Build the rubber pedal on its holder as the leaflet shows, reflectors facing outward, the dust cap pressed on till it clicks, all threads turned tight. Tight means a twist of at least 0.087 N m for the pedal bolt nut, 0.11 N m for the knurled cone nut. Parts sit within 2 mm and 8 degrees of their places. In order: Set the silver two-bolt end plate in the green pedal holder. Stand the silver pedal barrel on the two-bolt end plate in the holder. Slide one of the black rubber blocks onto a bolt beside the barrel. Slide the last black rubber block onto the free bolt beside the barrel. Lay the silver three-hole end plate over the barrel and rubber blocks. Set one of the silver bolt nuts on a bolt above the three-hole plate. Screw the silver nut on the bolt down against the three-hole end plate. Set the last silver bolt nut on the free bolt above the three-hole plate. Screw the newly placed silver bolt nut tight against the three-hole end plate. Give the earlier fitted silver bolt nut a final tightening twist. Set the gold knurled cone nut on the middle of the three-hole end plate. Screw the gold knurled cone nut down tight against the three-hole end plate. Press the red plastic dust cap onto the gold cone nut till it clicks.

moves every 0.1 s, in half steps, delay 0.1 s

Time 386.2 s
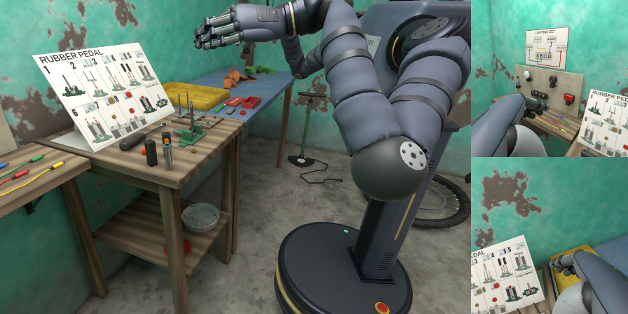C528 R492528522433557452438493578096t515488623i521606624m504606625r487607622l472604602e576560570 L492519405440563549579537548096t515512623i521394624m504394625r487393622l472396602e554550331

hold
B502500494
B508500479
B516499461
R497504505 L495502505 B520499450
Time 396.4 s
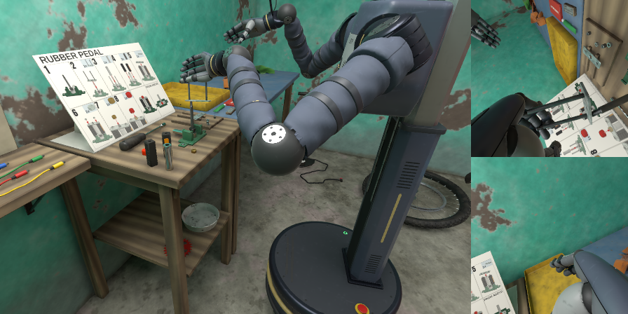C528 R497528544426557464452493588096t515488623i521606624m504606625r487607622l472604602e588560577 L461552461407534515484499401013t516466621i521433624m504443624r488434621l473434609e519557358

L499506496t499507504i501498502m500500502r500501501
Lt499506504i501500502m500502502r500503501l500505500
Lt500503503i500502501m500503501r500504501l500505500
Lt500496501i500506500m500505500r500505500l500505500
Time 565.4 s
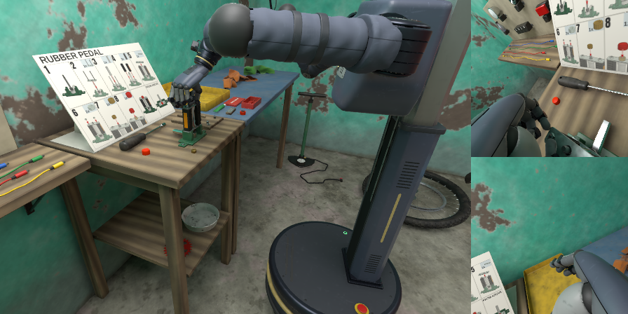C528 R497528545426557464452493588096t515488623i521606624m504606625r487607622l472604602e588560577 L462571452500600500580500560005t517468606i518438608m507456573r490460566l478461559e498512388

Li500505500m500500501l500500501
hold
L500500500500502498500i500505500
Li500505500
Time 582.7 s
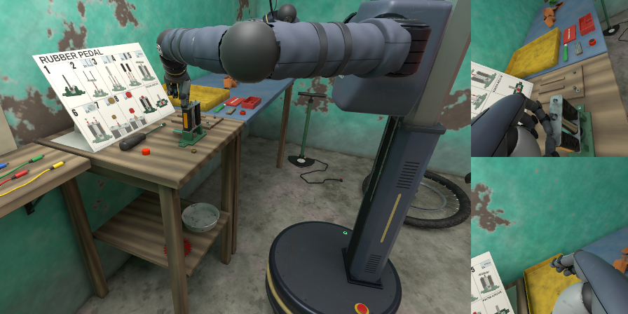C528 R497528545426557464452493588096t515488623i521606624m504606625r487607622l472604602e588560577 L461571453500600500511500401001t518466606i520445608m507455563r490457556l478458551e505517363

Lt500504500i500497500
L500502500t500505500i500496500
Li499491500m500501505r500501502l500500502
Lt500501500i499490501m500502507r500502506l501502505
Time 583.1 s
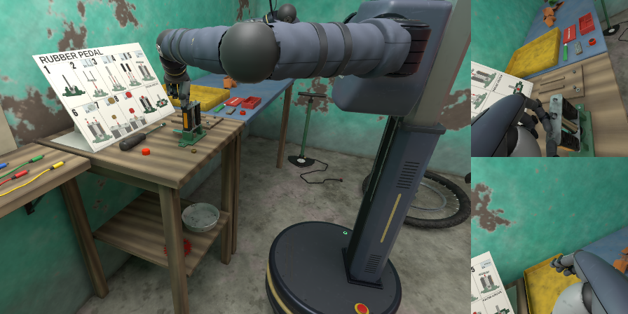C528 R497528545426557464452493588096t515488623i521606624m504606625r487607622l472604602e588560577 L461571453500600500511500401008t518471606i521440607m507455564r490457556l478458552e505517363

L500498502i497491501m500502508r500501504l500501503
L500482502500498500500i497495501m500500506r500501502l500502504
L504464507500494500500r500502504l500501504
L513468528498474500500i499502500l501501503
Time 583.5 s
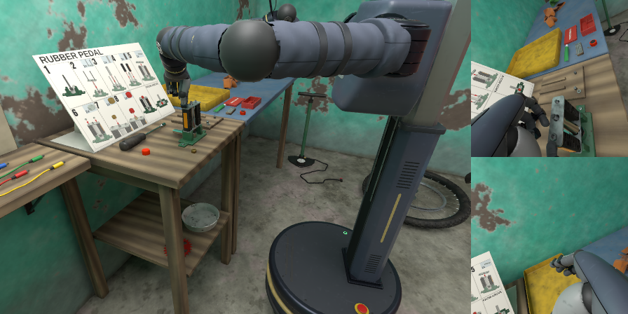C528 R497528545426557464452493588096t515488623i521606624m504606625r487607622l472604602e588560577 L461568454500600500513500401011t518471606i517432608m507456573r490460562l478461557e505516363

L523482554498450500500i500504500m500500501
L531496567500442500500r500500502l501500501
L531504567500442500500l500500501
L530512565500440500500r500499501e481502556
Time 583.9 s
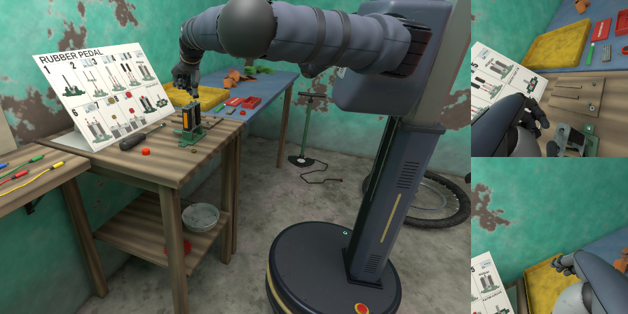C528 R497528545426557464452493588096t515488623i521606624m504606625r487607622l472604602e588560577 L466566465500600499546499411009t518471606i517435608m507456574r490461565l479461559e503509367

L531520569502436500500r500499501e477530567
L529534569502436501500e478532586
L525550560500444502500e483528584
L519562545500460500500e490530568
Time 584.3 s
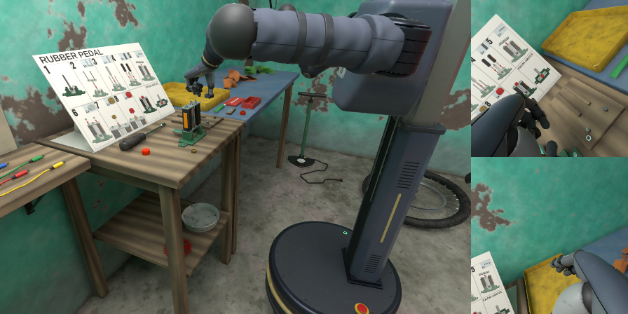C528 R497528545426557465452493588096t515488623i521606624m504606625r487607622l472604602e588560577 L473572480500600500581500442009t518470606i518436608m507456574r490460566l478461560e499512383

L510568522500478500500
L503566505
L501558498
L500542500
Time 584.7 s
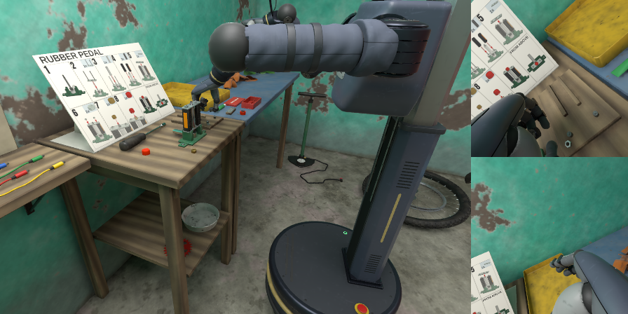C528 R497528545426557464452493588096t515488623i521606624m504606625r487607622l472604602e588560577 L475586484500600499589499454009t518470606i518436608m507456574r490460566l478461560e498520393

L500522500
hold
hold
hold
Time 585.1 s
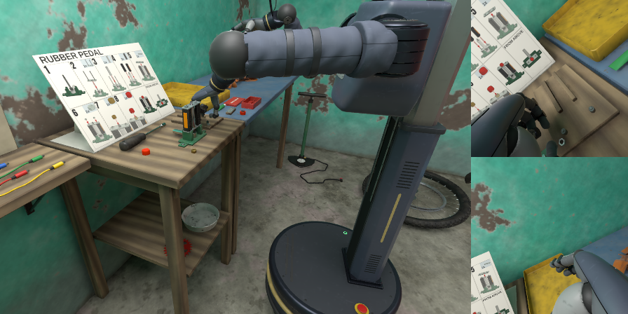C528 R497528545426557464452493588096t515488623i521606624m504606625r487607622l472604602e588560577 L475590484500600500589500454009t518470606i518436608m507457574r490460566l478461560e498523393

L502486500500492500500
L502472500500480500500
L502474500500462500500e499486529
L502484500500446500500e500494541
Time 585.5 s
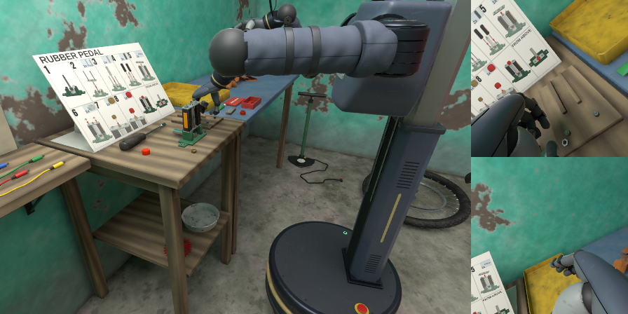C528 R497528545426557464452493588096t515488623i521606624m504606625r487607622l472604602e588560577 L475587484500600500593500464009t518470606i518436608m507457574r490460566l478461560e498522394

L502490500500438500500e502502549
L504492499498438500500e504504557
L504492499498438500500e505504556
L504492499500436500500e508510558
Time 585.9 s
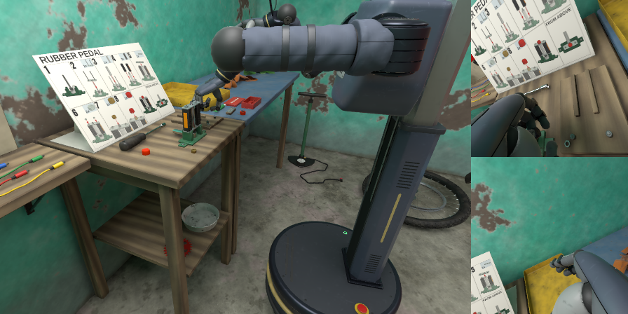C528 R497528545426557464452493588096t515488623i521606624m504606625r487607622l472604602e588560577 L476584484500600500599500515009t518470606i518436608m507456574r490460566l478461560e498522407

L504502499500438500500e510516557
L504516499498444500500
L502528500498466500500
L500534500500488500500
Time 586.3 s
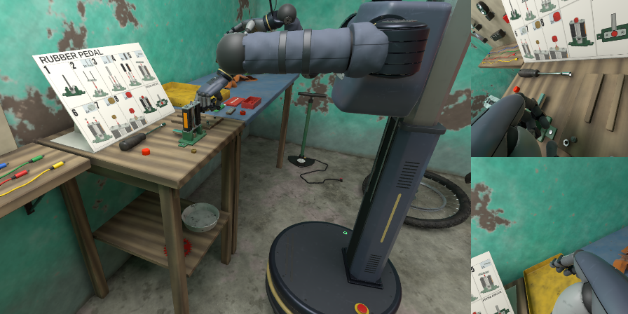C528 R497528545426557464453493588096t515488623i521606624m504606625r487607622l472604602e588560577 L476586484500600500586500551009t518471606i518436608m507457574r490460566l478461560e500525416

L500524498
hold
hold
hold
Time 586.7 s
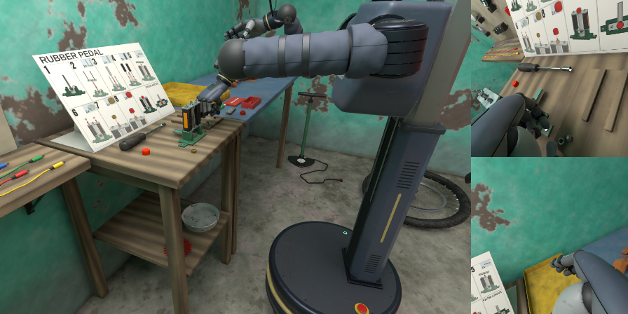C528 R497528545426557464452493588096t515488623i521606624m504606625r487607622l472604602e588560577 L476590483500600500585500553009t518471606i518436608m507457574r490460566l478461560e501528417

L500520500
L500538500
L500538500
L500526500
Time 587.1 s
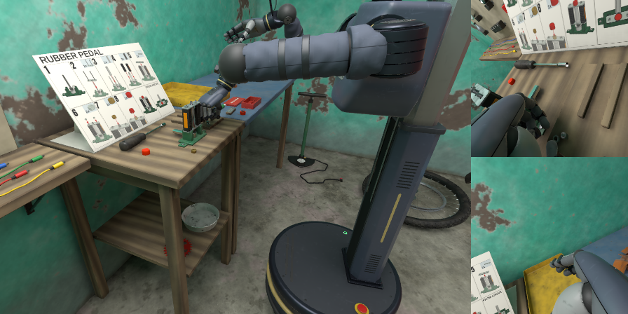C528 R497528545426557464452493588096t515488623i521606624m504606625r487607622l472604602e588560577 L476595483500600500585500553009t518471606i518436608m507456574r490460566l478461560e501531418

L502514500
hold
hold
Lt500496500i501504500
Lt500495500i501505500
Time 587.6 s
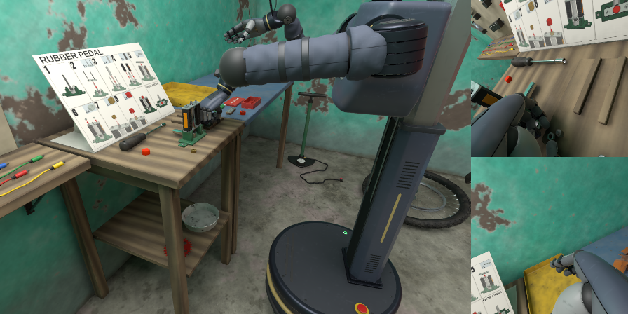C528 R497528545426557464452493588096t515488623i521606624m504606625r487607622l472604602e588560577 L476598483500600500585500553009t518471606i518436608m507457574r490460566l478461560e501533418

Li501505500
Li500505500
Li500505500
Lt500498500i501505500
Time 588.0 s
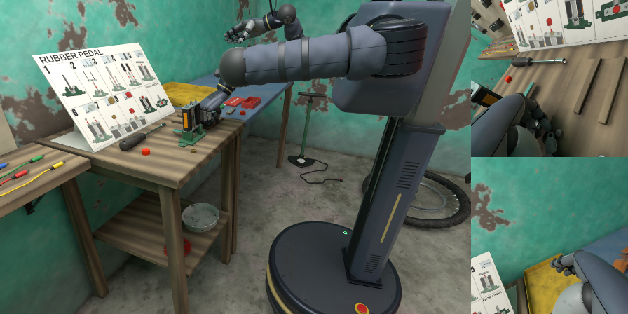C528 R497528545426557464452493588096t515488623i521606624m504606625r487607622l472604602e588560577 L476598483500600500585500553001t518466606i519442608m507456574r490460566l478461560e501533418

Lt500499500i500501499
Lt500500499i500502498r500500499
Lt500498498i500504497m500500497r500500497l501500497
hold
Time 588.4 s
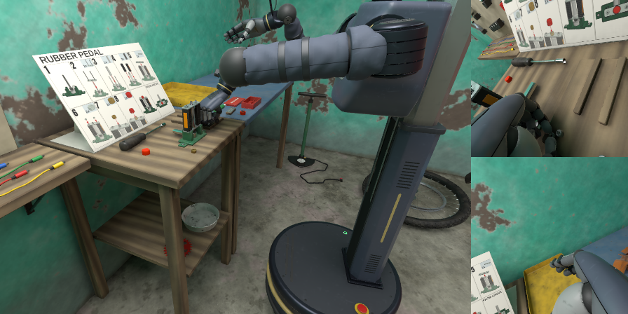C528 R497528545426557464452493588096t515488623i521606624m504606625r487607622l472604602e588560577 L476598483500600500585500553000t518465606i519444608m507456574r490460566l478461560e501533418

Lt500496499m500500497r500500497
Lm500500497r500500497l500500498
Li501504499m500500497l500500498
Lm500500497r500500497l500500498
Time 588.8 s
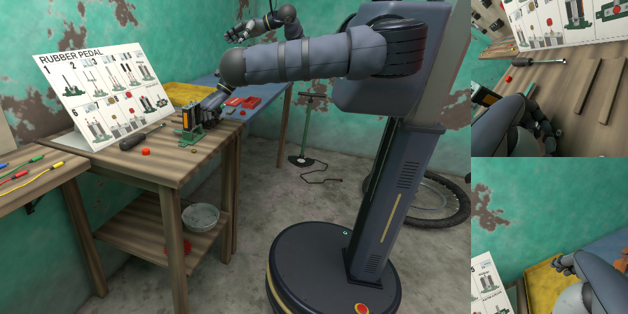C528 R497528545426557464452493588096t515488623i521606624m504606625r487607622l472604602e588560577 L476598483500600500585500553000t518465606i519445608m507456570r490460562l479461556e501533418

L500494500m500500497l500499498
L500484500e498484500
L498474500m500499498r499499498l500499498
L500464500
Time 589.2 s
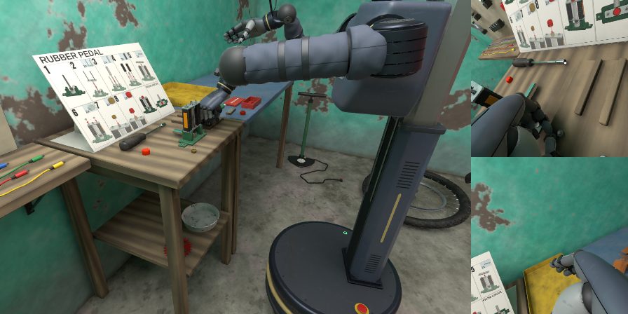C528 R497528545426557464452493588096t515488623i521606624m504606625r487607622l472604602e588560577 L476596483500600500585500553000t517465606i519445608m507456566r491460559l479460554e501532418

L501446498
L499424496t501497498r500498499
L492416485e491448482
Re502498500 L487418470500496500500e491428473
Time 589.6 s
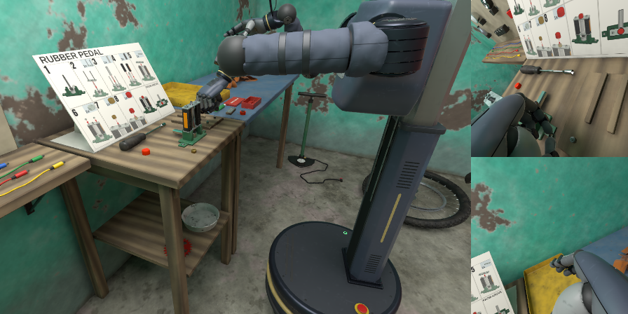C528 R497528545426557464452493588096t515488623i521606624m504606625r487607622l472604602e588560577 L476584483500600500585500553000t518465606i519445608m507455565r490459557l478459552e500526417

L477432446500492500500e491434453
L468450428500490498500e493440438
L469468433500490498500e497454445
L478480450500492500500
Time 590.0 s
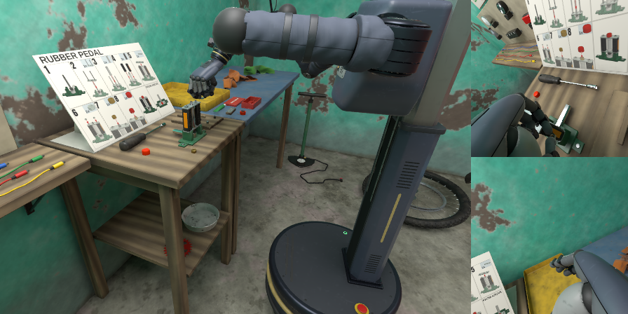C528 R497528545426557464452493588096t515488623i521606624m504606625r487607622l472604602e588560577 L471569472500600500582500557000t518465606i519445608m507455565r490457557l478459552e498511407

L488490474
hold
hold
hold
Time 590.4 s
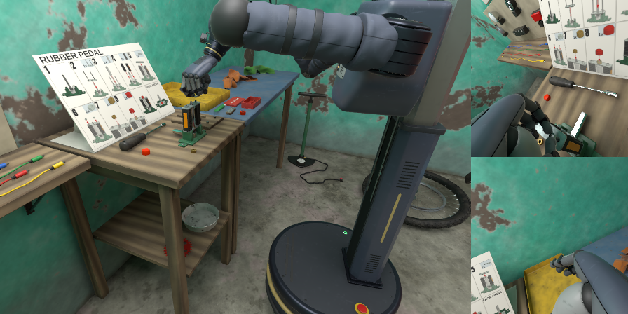C528 R497528545426557464452493588096t515488623i521606624m504606625r487607622l472604602e588560577 L468567465500600501580500560000t518465606i519445608m507455565r490457557l478459552e498508401

hold
L503506495508500517500
L504512493516500531500
L503510495512500522500
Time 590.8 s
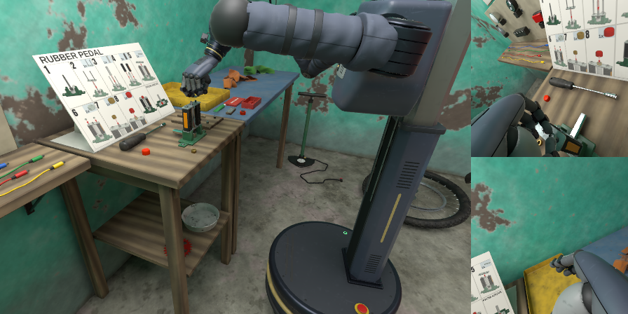C528 R497528545426557464452493588096t515488623i521606624m504606625r487607622l472604602e588560577 L468567465495600503580503560000t518465606i519445608m507455565r490457557l478459552e498509400

L500506498504500507500
L500508500
L500508502
L500506500
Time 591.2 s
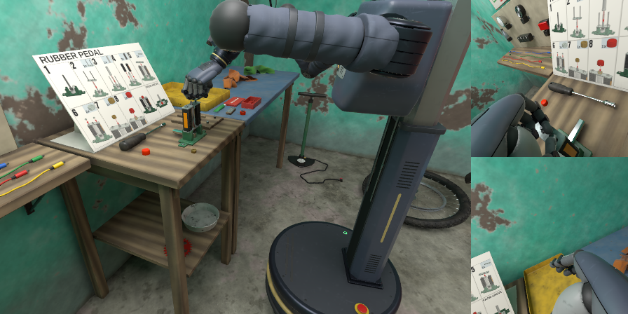C528 R497528545426557464452493588096t515488623i521606624m504606625r487607622l472604602e588560577 L468569465485599508580508560000t518465606i519445608m507455565r490457557l478459552e498510397

L500504500t500495499i500504498l500499500
L500506500
hold
hold
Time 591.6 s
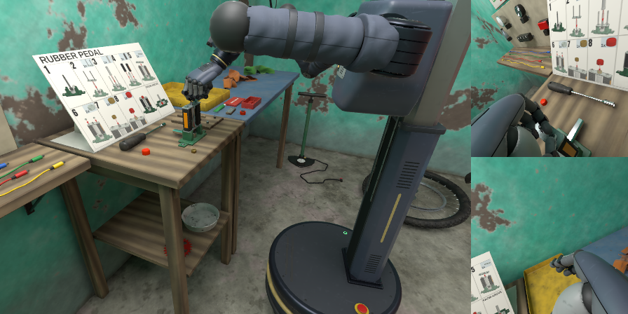C528 R497528545426557464452493588096t515488623i521606624m504606625r487607622l472604602e588560577 L468570465485599508580508560000t518465606i519445608m507455565r490457557l478458552e498511398

L500504498500528498500
L498504499497558497500e504482448
L496504499495578495500
L494504499494590493500
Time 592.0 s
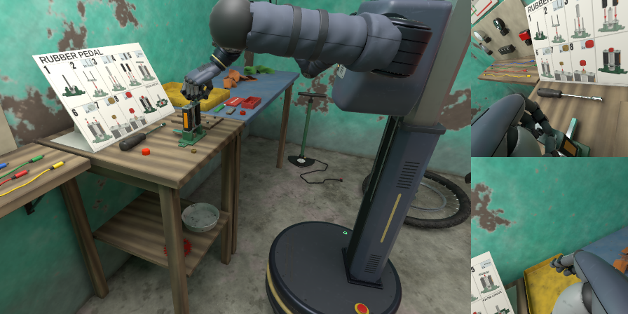C528 R497528545426557464452493588096t515488623i521606624m504606625r487607622l472604602e588560577 L468570465489599510593507535000t518465607i519445608m507455565r490457557l478458552e498509392

L496504501493598496500e516496414
L496504501493598498500
L497502503494594499500
L499502502494588499500e514486464
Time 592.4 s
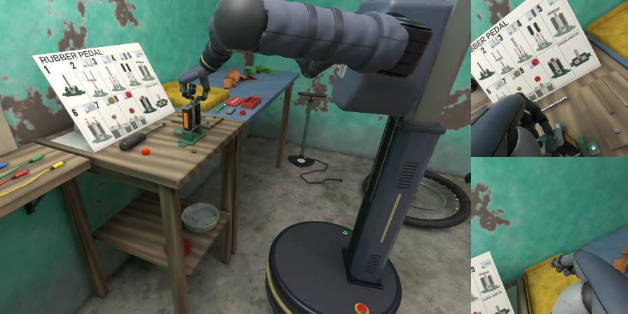C528 R497528545426557464452493588096t515488623i521606624m504606625r487607622l472604602e588560577 L467570465500600508593503464000t518465607i519445608m507455565r490457557l478458552e501507375

L499502504494582501500
L499502504497574503500
L500502502497570503500
L500502502497570503500
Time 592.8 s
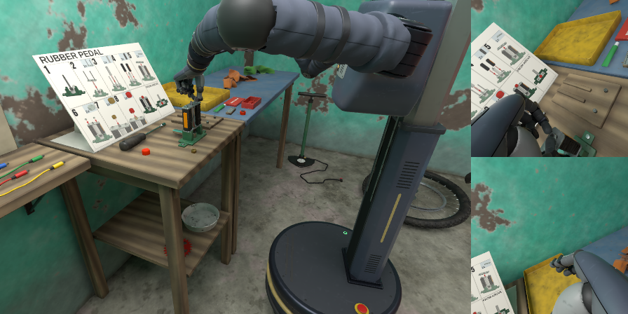C528 R497528545426557464452493588096t515488623i521606624m504606625r487607622l472604602e588560577 L467570466502600502552501414000t518465607i519445608m507455565r490457557l478458552e503507369

L501502504497568503500
L501502504499554502500e493524514
L500502502500534502500
L500502500500518502500
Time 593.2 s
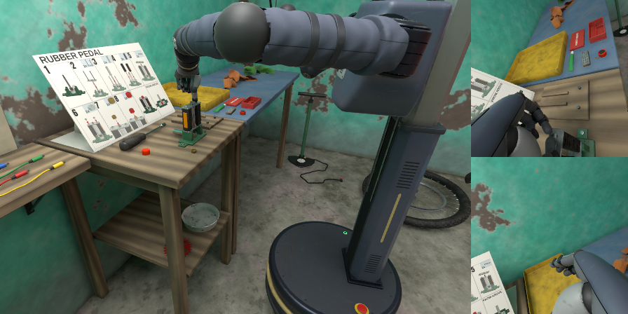C528 R497528545426557464452493588096t515488623i521606624m504606625r487607622l472604602e588560577 L467570467501600500517500401000t518465607i519445608m507455565r490457557l478458552e502511371

L500502500
hold
hold
L500502500498494500500t500498499i500503499
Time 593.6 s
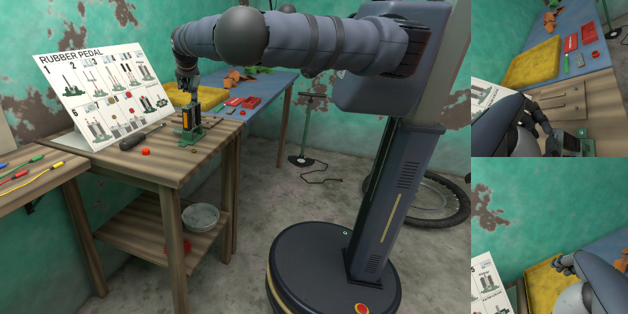C528 R497528545426557464452493588096t515488623i521606624m504606625r487607622l472604602e588560577 L467570467500600501512501401000t518465607i519445608m507455565r490457557l478458552e502513371

L500502500498486500500t500499500i500501500
L500502500500468500500t500501500i500499500
L500504498500446498500t500503501i499497500
L501502498500436500500t500504500i499495500
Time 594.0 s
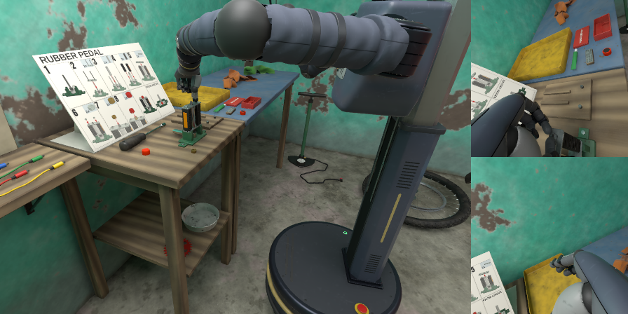C528 R497528545426557464452493588096t515488623i521606624m504606625r487607622l472604602e588560577 L467570467500600500530500405001t518465607i519444608m507455565r490457557l478458552e502510371

L501500498500434500500t500504500e503470503
L501498498500430500500t500501500i499496500m500501502r500500502l500500502
L501500498500424500500t500499500i500498500m500501505r500502503l500502504
L501500498500418500500m499501507r500501503l500501503
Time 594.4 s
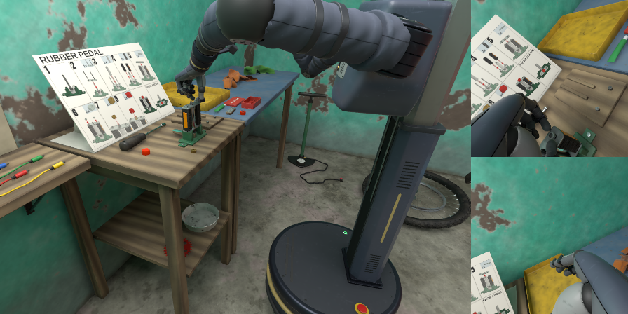C528 R497528545426557464452493588096t515488623i521606624m504606625r487607622l472604602e588560577 L467570466501600500573499432006t518469607i518439608m507456566r490458558l478459553e503504372

L502500500500412500500t500499499m499500506r500503504l501502503
L502500500498406500500i500500499m500500502r500502504l501501503e486488571
L502500500498404500500m500500502l501501503
L502500500498406500500r500500502
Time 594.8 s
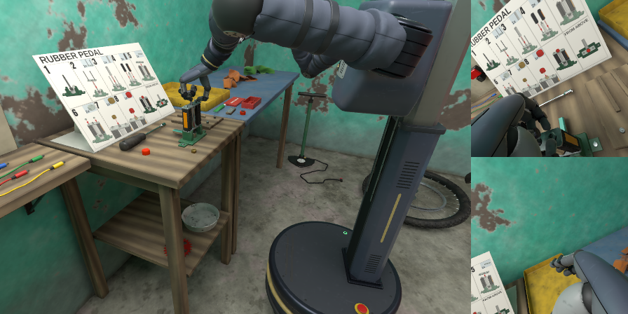C528 R497528545426557465452493588096t515488623i521606624m504606625r487607622l472604602e588560577 L467570465500600500600500494005t518468606i518438608m506457572r490461563l479461558e500502383

L504502499498414500500l500500501e495504580
L504502499498426499500r500499501
L504500501498446499500r500499501
L504502501500468498500
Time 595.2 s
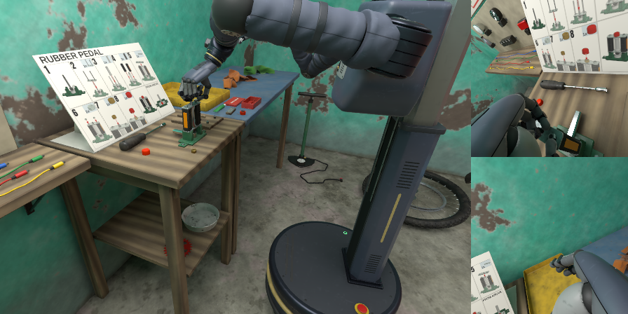C528 R497528545426557464452493588096t515488623i521606624m504606625r487607622l472604602e588560577 L468570465500600500586500551005t518468606i518438608m506457574r490460565l478461559e499503399

L502502500500484500500r500500501
hold
hold
hold
L500500500500502498500t500495500i500505500
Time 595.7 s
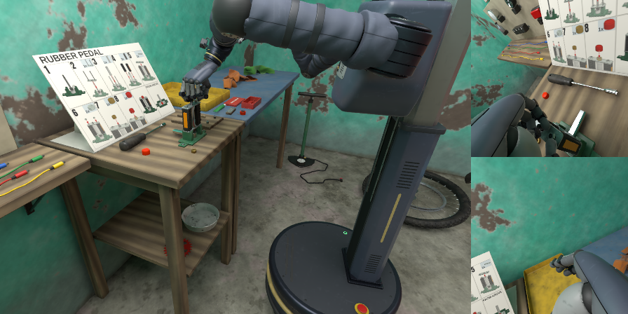C528 R497528545426557464452493588096t515488623i521606624m504606625r487607622l472604602e588560577 L468570465500600500580500560005t518468606i518438608m506457574r490460566l478461559e499504403

hold
L500498500500502500500t500499500i501505500
L500500500500502500500t500503500i501505500
L500500498500502500500t500502499i500501499
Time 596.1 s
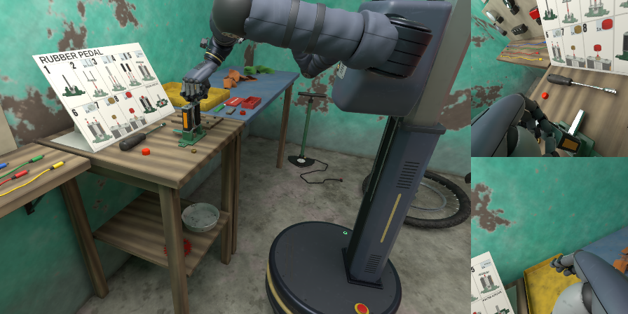C528 R497528545426557464452493588096t515488623i521606624m504606625r487607622l472604602e588560577 L468570465500600500581500559001t517465607i519443608m506457574r490460566l478461559e499504403

L500500500500504500500t500498498i500502498m500500499r500500499l501500499
L500500500500506500500t500495498i500503498m500500497r500500497l501500497
L500500500500514500500
L500500500500538500500m500500497r500500497l501500497e501488469
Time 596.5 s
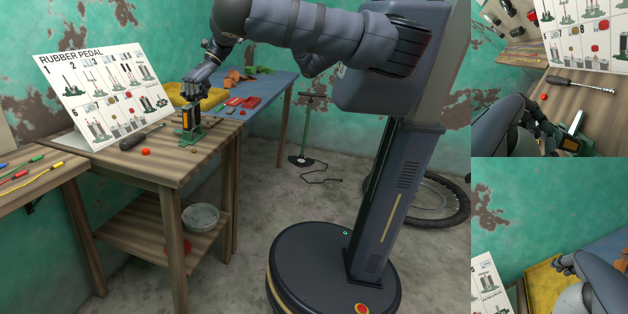C528 R497528545426557464452493588096t515488623i521606624m504606625r487607622l472604602e588560577 L468570465500600500583500556000t517465605i519444607m506457572r490460564l479461557e499504402

L498502499500566500500i501504498m500500497r500500497
L496502501502590500500m500500497r500500497l500499498e505490420
L496500501502606500500m500500497r500499498
L499502502500612500500e513506408
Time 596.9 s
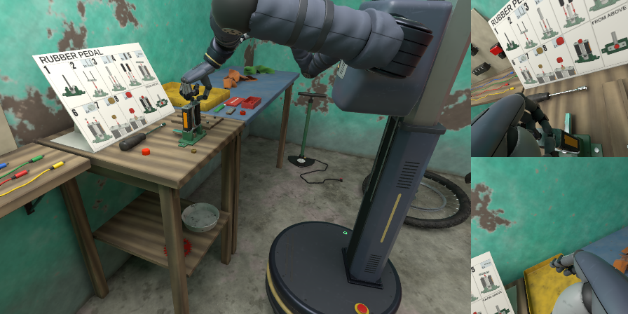C528 R497528545426557464452493588096t515488623i521606624m504606625r487607622l472604602e588560577 L468570465501600500600499503000t517465606i519444607m506457568r490460560l479460554e499501391

L499502502500610500500t501496499m500499497r500499498l500499498e516500422
L499500502502594500500
L499500502502578500500e509506463
L499502502502572500500i501505498m500499498r499499498l500499499
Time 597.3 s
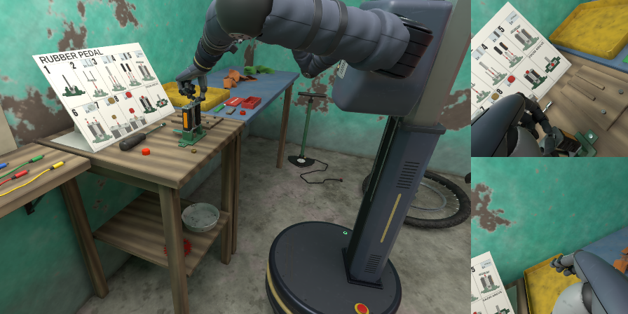C528 R497528545426557464452493588096t515488623i521606624m504606625r487607622l472604602e588560577 L467570466500600499574499433000t517465606i519444607m506456565r490459558l479459552e502502374

L499502502502568500500
L499502502502566500500
L500500502502562500500r500499499l500500499e493564498
L500502502500548500500
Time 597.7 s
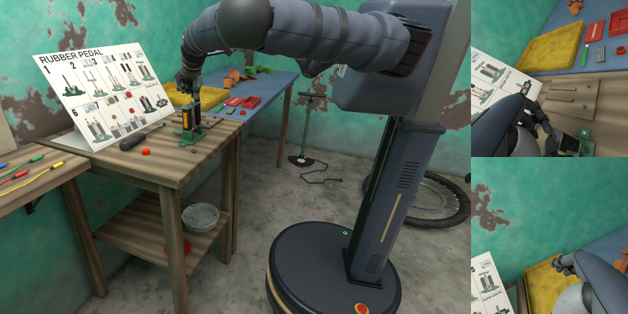C528 R497528545426557464452493588096t515488623i521606624m504606625r487607622l472604602e588560577 L467570467500600500532500405000t518465606i519445608m506455563r490458557l478458552e503507371

L500502500500532500500
L502502500500518500500
hold
L500502500
